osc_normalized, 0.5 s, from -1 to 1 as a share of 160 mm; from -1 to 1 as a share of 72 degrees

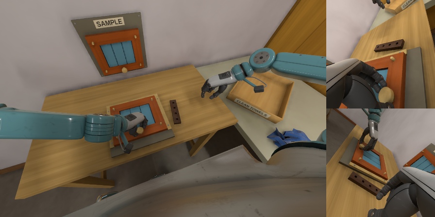R 390 -338 987, 6 13 -99, 41 90 14, 13, tips 15 27 125, 15 67 126, 6 43 74. L 362 4 920, 0 1 -100, -66 75 1, 31, tips 15 -24 124, 24 -70 125, 6 -70 125. Base. Camera 119 -23 1403, 54 -19 -82, -33 -94 0

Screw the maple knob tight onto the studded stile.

[0.000, 0.000, 0.000, 0.000, 0.000, 0.000, 0.73, 0.000, 0.000, 0.000, 0.000, 0.000, 0.000, 0.000, 0.000, 0.000, 0.000, -0.004, -0.001, 0.003, 0.000, 0.769, 0.12, -0.001, 0.013, 0.000, 0.000, -0.010, 0.000, 0.006, -0.014, 0.000, 0.000, 0.000, 0.000]
